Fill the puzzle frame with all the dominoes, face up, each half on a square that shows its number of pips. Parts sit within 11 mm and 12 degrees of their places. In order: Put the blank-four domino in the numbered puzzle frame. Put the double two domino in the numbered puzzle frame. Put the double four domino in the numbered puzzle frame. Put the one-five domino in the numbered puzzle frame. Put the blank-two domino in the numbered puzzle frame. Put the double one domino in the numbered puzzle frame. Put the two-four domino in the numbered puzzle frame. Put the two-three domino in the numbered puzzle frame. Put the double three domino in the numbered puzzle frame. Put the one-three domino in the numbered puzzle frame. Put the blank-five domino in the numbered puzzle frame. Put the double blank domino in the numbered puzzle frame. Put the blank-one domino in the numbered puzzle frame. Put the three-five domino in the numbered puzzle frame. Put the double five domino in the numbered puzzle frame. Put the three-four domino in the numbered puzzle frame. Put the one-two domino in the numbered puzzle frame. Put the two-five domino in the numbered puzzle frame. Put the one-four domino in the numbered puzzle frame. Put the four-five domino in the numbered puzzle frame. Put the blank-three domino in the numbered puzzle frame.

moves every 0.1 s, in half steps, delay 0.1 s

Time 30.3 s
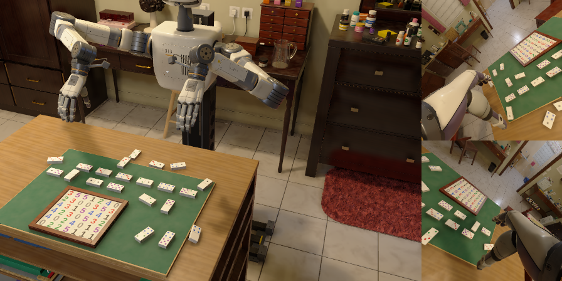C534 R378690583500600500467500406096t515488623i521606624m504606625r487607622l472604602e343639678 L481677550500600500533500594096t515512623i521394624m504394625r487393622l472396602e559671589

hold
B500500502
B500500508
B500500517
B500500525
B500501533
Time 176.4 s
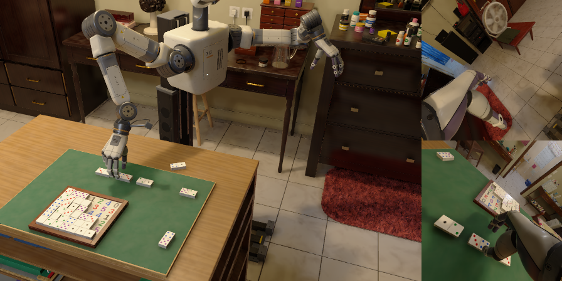C534 R418736552499600497467497406042t515518625i524575625m507575626r490540566l478540560e400618612 L625677658500600500420500560096t515512623i521394624m504394625r487393622l472396602e612672744

R509514509e495512494
Re498504496
hold
hold
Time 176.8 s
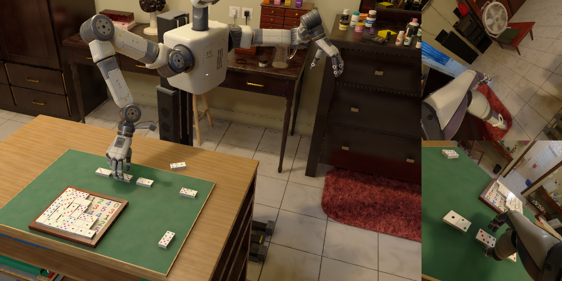C534 R420738554499600497467497406042t515518625i524575625m507575626r490540566l478540560e398621610 L625677658500600500420500560096t515512623i521394624m504394625r487393622l472396602e612672744

R499514498t500505500i500495500m500495500
R499524498499500498500m500494500
R499522498t500505500i500495500m500494500
R499512498t500505500i500495500m500494500
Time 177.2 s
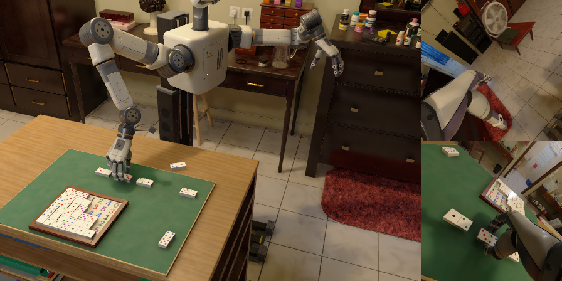C534 R420742554499600497467497406033t515522625i524571625m507570626r490540566l478540560e397624609 L625677658500600500420500560096t515512623i521394624m504394625r487393622l472396602e612672744

Rt500505500i500495500m500494500
Rt500505500i500495500m500494500
Rt500500499i500495500m500499499
R500498500t500505498i499498499m500497498
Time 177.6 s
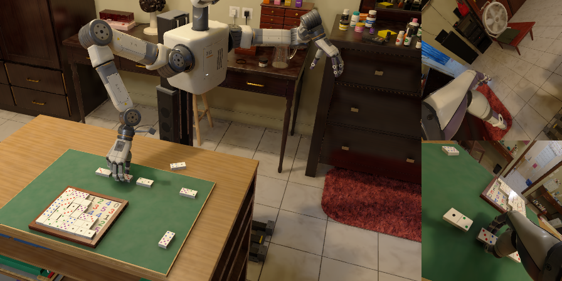C534 R420742554499600496467497406026t515525625i524566626m507566626r490540566l478540560e396625608 L625677658500600500420500560096t515512623i521394624m504394625r487393622l472396602e612672744

R500480500t501511498i499498499m499495498r500500498l501500498
R500464500t501515497i499497499m499494498r500500497
R501468502i499495499r500500497l501500497
Rt501512497m500493498r500500497
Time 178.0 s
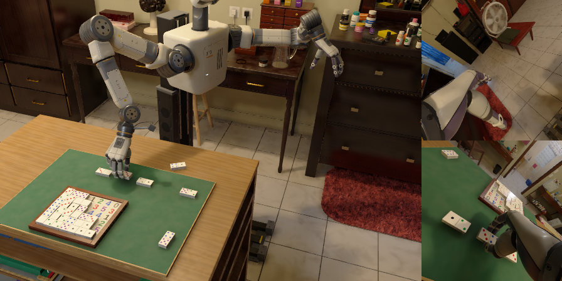C534 R420738554499600497467497406025t515527624i524567625m506566626r490540564l479540558e397622610 L625677658500600500420500560096t515512623i521394624m504394625r487393622l472396602e612672744

Rr500500497l500500498
Rr500500497l500500498
hold
Rt500512497r500500497l500501498
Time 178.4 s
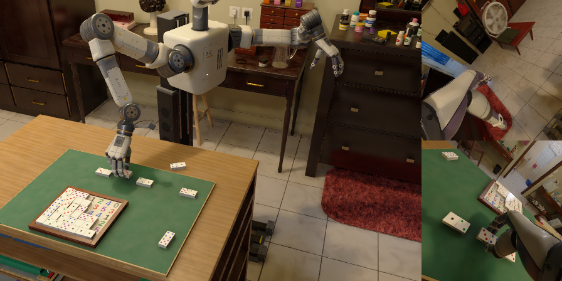C534 R420737554499600497467497406025t515527624i523566625m506566626r490540560l479540555e398621611 L625677658500600500420500560096t515512623i521394624m504394625r487393622l472396602e612672744

R498488492500492500500
R494472478500480500500r500501498l500501498
R486464449500456500500
R478474415500424500500r500501498l500501498
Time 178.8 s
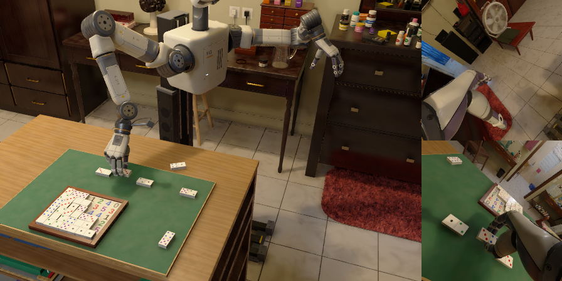C534 R419734551500600497476497403025t515527624i523566625m506566626r490541558l478541553e399618613 L625677658500600500420500560096t515512623i521394624m504394625r487393622l472396602e612672744

R470486394500402500500
R465496388500394500500
R467500396500400500500r499502499
R472504407500410500500e475606445
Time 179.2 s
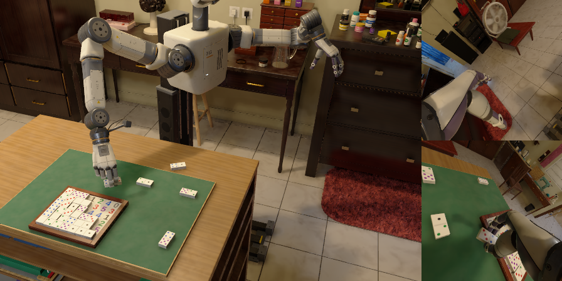C534 R414731530502600498543497410025t515527624i523566625m506566626r490541556l478542551e395625611 L625677658500600500420500561096t515512623i521394624m504394625r487393622l472396602e612672744

R479504417500420500500
R482506427499432498500
R483506435497440499500
R486510444498448501500
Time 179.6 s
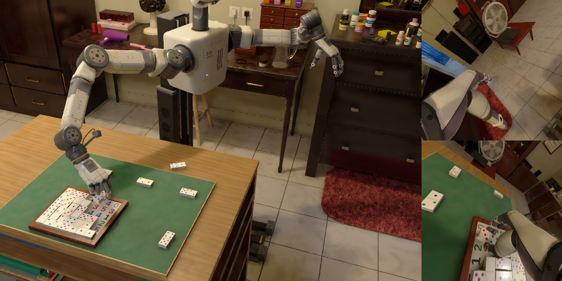C534 R409732513503600499584497445025t515527624i523566625m506566626r490543556l478542551e393646597 L625677658500600500420500560096t515512623i521394624m504394625r487393622l472396602e612672744

R489510459500462500500
R492512475500476500500
R495512489
R498512496
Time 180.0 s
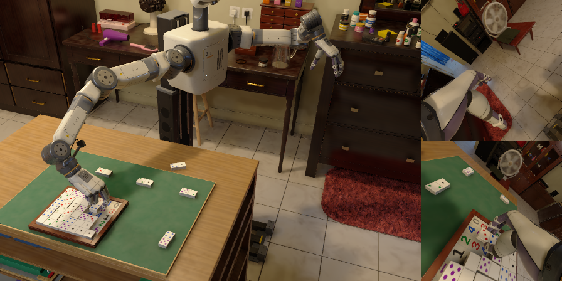C534 R407735505503600499595496468025t515527624i523566625m506566626r490543556l478542551e402661584 L625677658500600500420500560096t515512623i521394624m504394625r487393622l472396602e612672744

R497518499501500502500
R499526498
R501522497
R499510498
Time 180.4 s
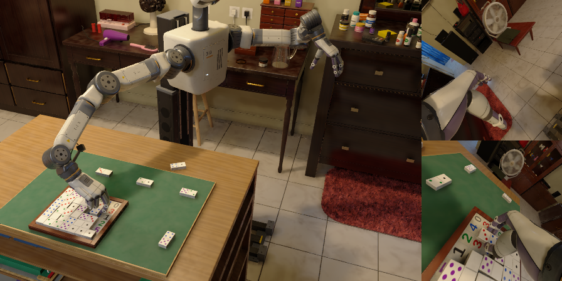C534 R407739505503600499595497469025t515527624i523566625m506566626r490543556l478542551e404664581 L625677658500600500420500560096t515512623i521394624m504394625r487393622l472396602e612672744

hold
hold
R500502500t500506499i500497499m500496499
Rt500499500i500499500m500499500
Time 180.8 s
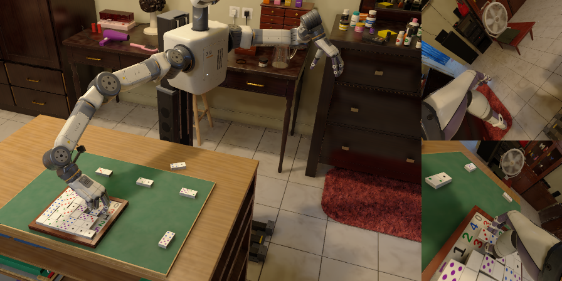C534 R407739505503600499595497469025t515527624i523566625m506566626r490543556l478542551e405665581 L625677658500600500420500560096t515512623i521394624m504394625r487393622l472396602e612672744

R499500498502500504500t500498500i500502500m500502500
R500498500504500509500t500496500i500505500m500505500
R504496500511500528500t500492500i500510500m500511500r500499502l500499501
R504492500516498546500t500494500i500507500m500509500r501497503l500500503
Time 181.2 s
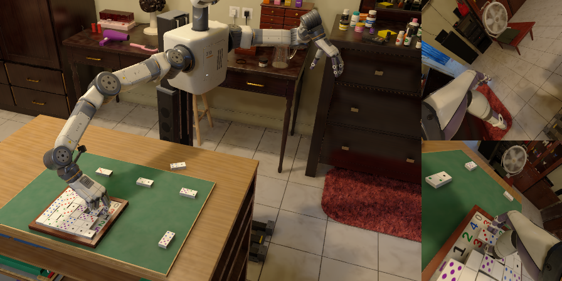C534 R406739505498600502595502468032t515523625i524570625m506570626r490543556l478542551e405665581 L625677658500600500420500560096t515512623i521394624m504394625r487393622l472396602e612672744

R489490501512500539500m500504499r500498506l500499504
R470494506504500518500r500499504l501497504
R464498509l501498504
R471500510r500500502l501499504
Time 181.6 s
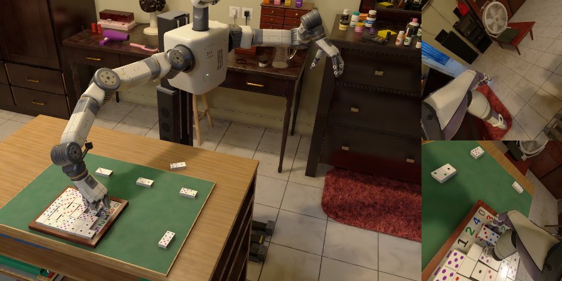C534 R403738506477597508592524470043t515518625i524575625m506576625r490540561l478539556e405662581 L626678658500600500420500560096t515512623i521394624m504394625r487393622l472396602e612672744

R485490505r500500502
R499478503r500500502
R512470507499500498500r500500502
R521468521496500493500r500500502
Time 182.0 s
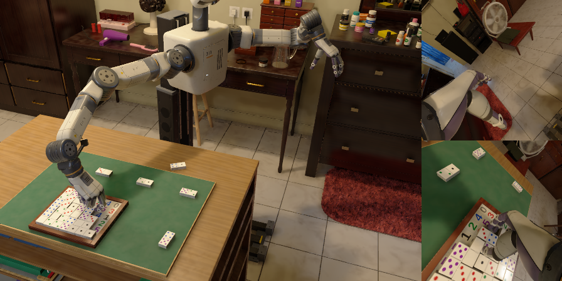C534 R400735507477597508592524470043t515518625i524575625m506576625r490540564l479539559e404661582 L625677658500600500420500560096t515512623i521394624m504394625r487393622l472396602e612672744

R542472544495502485500r500500502
R566480570494502478500e447440573
R584488588493500477500e445446583
R591494594493500477500e453456581
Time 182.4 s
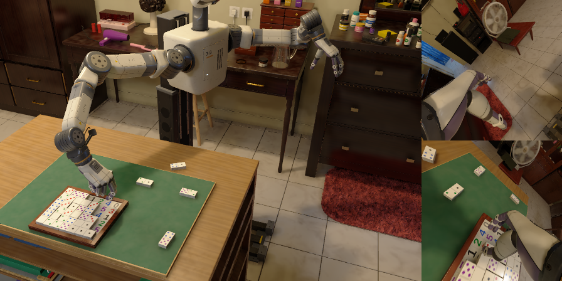C534 R411730517488599504594513469043t515518625i524575625m506576625r490540566l479539559e396650592 L625677658500600500420500561096t515512623i521394624m504394625r487393622l472396602e612672744

R594500596495502480500e465462573
R595504594497502484500
R586520585496502488500
R570542570
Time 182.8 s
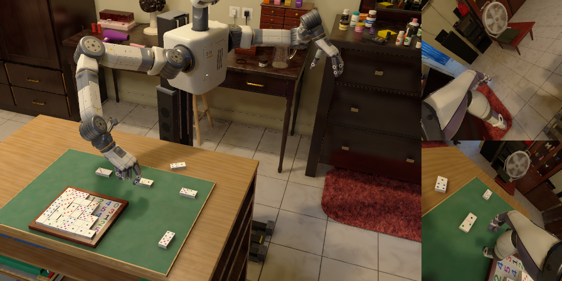C534 R431730536500600500595500467043t515518625i524575625m506576625r490540566l479539559e389642607 L625677658500600500420500560096t515512623i521394624m504394625r487393622l472396602e612672744

R551546549
R532536529
R516518514
hold
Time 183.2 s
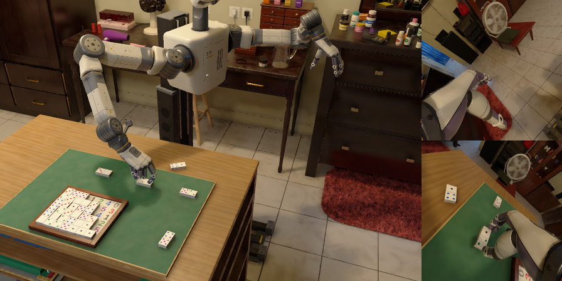C534 R440738545501600500594499467043t515518625i524575625m506576625r490540566l479539559e388641609 L625677658500600500420500560096t515512623i521394624m504394625r487393622l472396602e612672744

R501500502
R499500498499500498500
hold
hold
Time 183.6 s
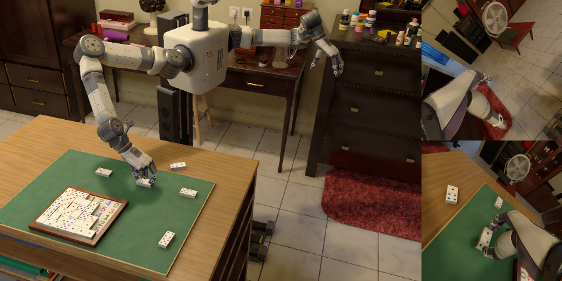C534 R441739546502600499594498467043t515518625i524575625m506576625r490540566l479539559e388641609 L625677658500600500420500560096t515512623i521394624m504394625r487393622l472396602e612672744

Rt500499500i500501500m500501500
Rt500487500i500513500m500513500
Rt500485500i500515500m500515500
hold
hold
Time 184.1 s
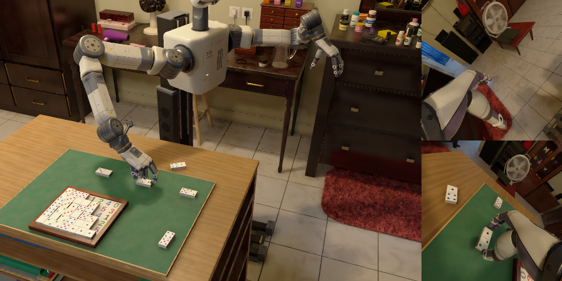C534 R440739546502600499594498467064t515508625i524586626m507586625r490540566l479539559e388641609 L625677658500600500420500560096t515512623i521394624m504394625r487393622l472396602e612672744

hold
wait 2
R500502500
R502512499
R502522499
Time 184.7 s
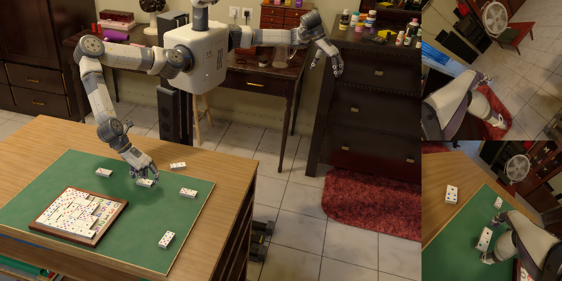C534 R440739546502600499594498467073t515502625i524590625m507591625r490540566l479539559e388641609 L625677658500600500420500560096t515512623i521394624m504394625r487393622l472396602e612672744

R500520500
R499512498
R500504500
hold
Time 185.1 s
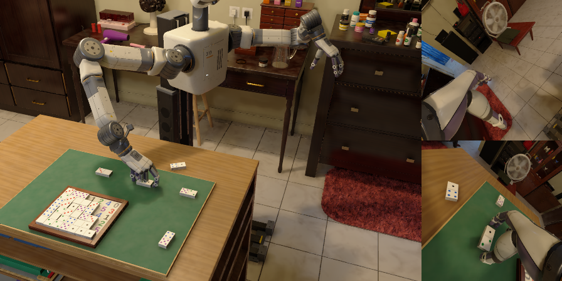C534 R441742546502600499594498467073t515502625i524590625m507591625r490540566l479539559e388643607 L625677658500600500420500560096t515512623i521394624m504394625r487393622l472396602e612672744

hold
hold
Rt500504500i500496500m500495500
hold
Rt500504500i500495500m500495500
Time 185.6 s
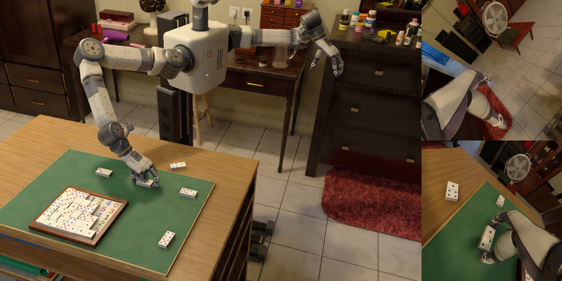C534 R441742546502600499594498467069t515504625i524588625m506588625r490540566l479539559e388643607 L625677658500600500420500560096t515512623i521394624m504394625r487393622l472396602e612672744

Rt500504500i500495500m500495500
Rt500504500i500495500m500495500
Rt500504500i500495500m500495500
Rt500504500i500495500m500495500
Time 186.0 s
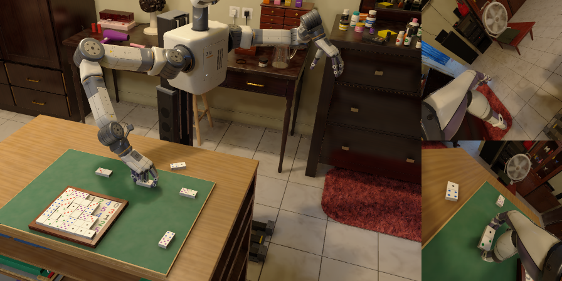C534 R441742546502600499594498467059t515509625i524582625m506582625r490540566l479539559e388643607 L625677658500600500420500560096t515512623i521394624m504394625r487393622l472396602e612672744

Rt500500499i500500499m500499500
Rt500505500i500499500m500499500r500500499
Rt501510500i500497500m500497499r500500497l500500498
R500498500t501513500i500495500m500495499l501500497
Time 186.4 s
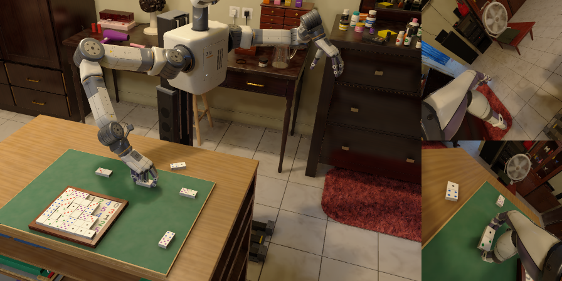C534 R441742546502600499594498467058t515509624i524582625m506581625r490540565l479539559e388643607 L625677658500600500420500560096t515512623i521394624m504394625r487393622l472396602e612672744

R501484502r500500497
R501470502501500502500t500512499i499493499m500493499r500500497l501501497e496484515
R499474503r500500497e497488513
Rr500500497l500500498e498496505
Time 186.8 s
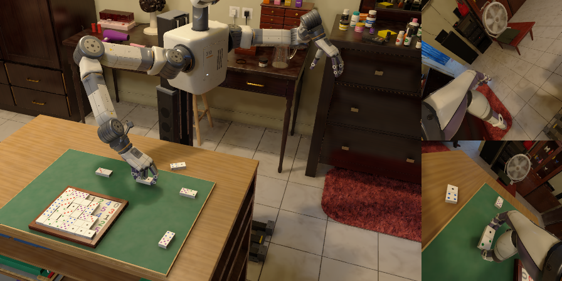C534 R441738546501600500594498467056t515510625i524581625m507581625r490540561l479540555e388642608 L625677658500600500420500561096t515512623i521394624m504394625r487393622l472396602e612672744

R500500500r500500497l500500498
hold
hold
Ri500494500r500501498l500501498
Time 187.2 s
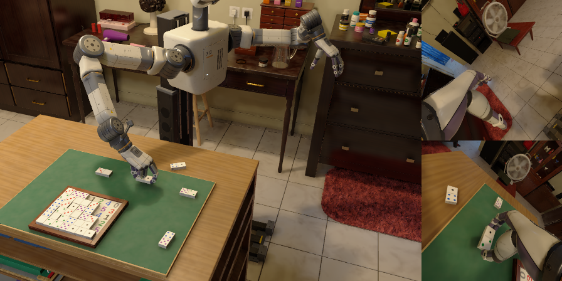C534 R441738546501600500594499467056t515510625i523580625m507580625r490540558l479540553e388641609 L625677658500600500420500561096t515512623i521394624m504394625r487393622l472396602e612672744

R497488499500506500500
R493470495498518501500
R482462486494546501500r499502499l500501499
R470470479488578499500
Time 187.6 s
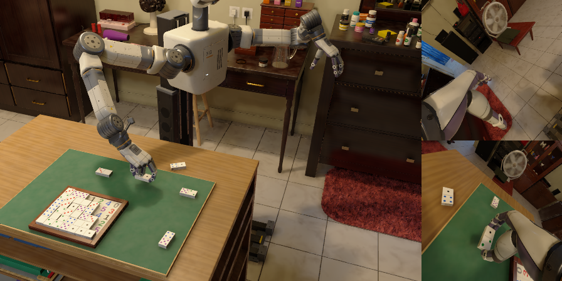C534 R440734545501600499591499458056t515510625i524581625m507581625r490541557l478541551e388639610 L625677658500600500420500560096t515512623i521394624m504394625r487393622l472396602e612672744

R463482474482600495500
R461488470478608495500
R460490468477608494500
R458492469478608491500
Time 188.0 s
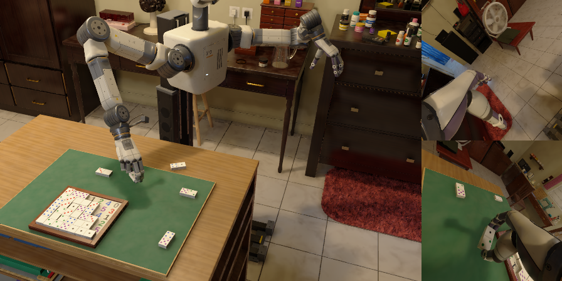C534 R432730539499599486543488410056t515510625i524580625m507581625r490542556l478542551e393625614 L625677658500600500420500560096t515512623i521394624m504394625r487393622l472396602e612672744

R458494469480608487500e534492452
R456498470486608485500e531508445
R457502468492606484500
R458504465497606481500
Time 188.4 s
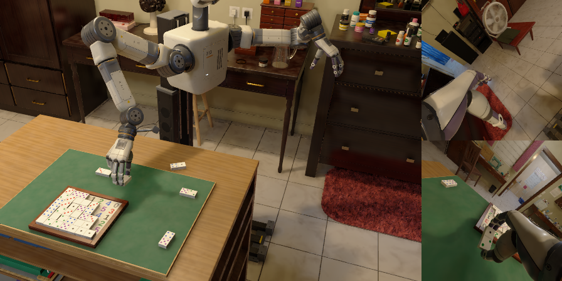C534 R423729532494597477468476408056t515510625i524580625m507581625r490542556l478542551e400622605 L625677658500600500420500560096t515512623i521394624m504394625r487393622l472396602e612672744

R460506464504608480500
R460510464510608479500
R460512464513608480500
R460514464515608481500
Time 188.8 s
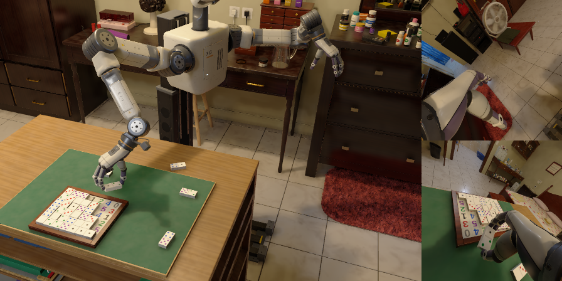C534 R414730525493599485411487457056t515510625i524580625m507581625r490542556l478542551e403630595 L625677658500600500420500560096t515512623i521394624m504394625r487393622l472396602e612672744

R465514466515600486500
R473514473513582491500
R480512481509560496500
R486512489504536498500t502513499r500501500
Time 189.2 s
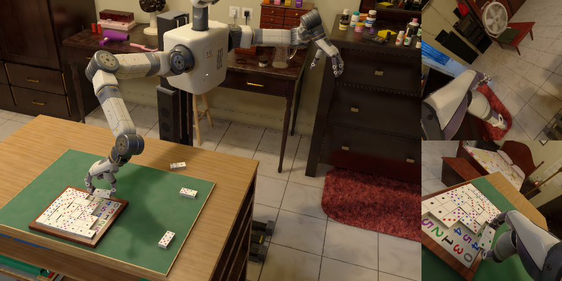C534 R407733520497600499402497520056t515510625i524580625m507581625r490542556l478542551e405647584 L625677658500600500420500561096t515512623i521394624m504394625r487393622l472396602e612672744

R493512495500518500500
R497512499
R499516498
R499526498500500500500
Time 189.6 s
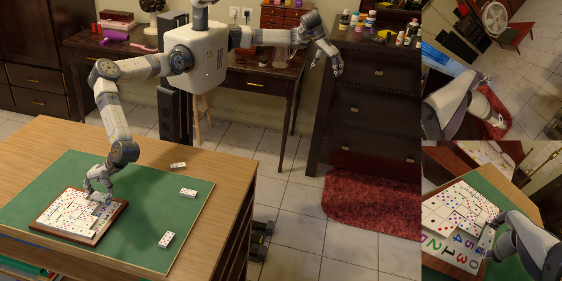C534 R406735519497600500405497532056t516510625i524581625m507580625r490543556l478542551e407653581 L625677658500600500420500560096t515512623i521394624m504394625r487393622l472396602e612672744

R499526498
R500516500
hold
hold
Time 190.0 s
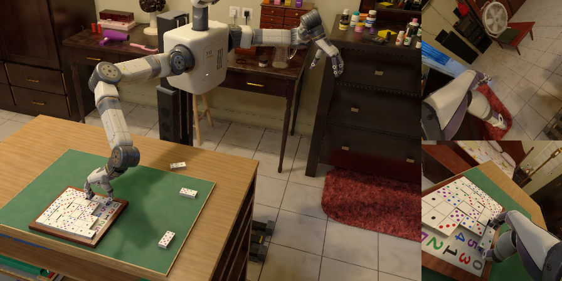C534 R406739518497600500405497532056t516510625i524581625m507581625r490543556l478542551e407655580 L625677658500600500420500560096t515512623i521394624m504394625r487393622l472396602e612672744

Rt499512499
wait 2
Rt500506500i500497500m500497500
Rt501500500i500501500m500499500
R500500500501500502500t501498500i500502500m500502500
R502498499503500505500t500496500i500504500m500504500
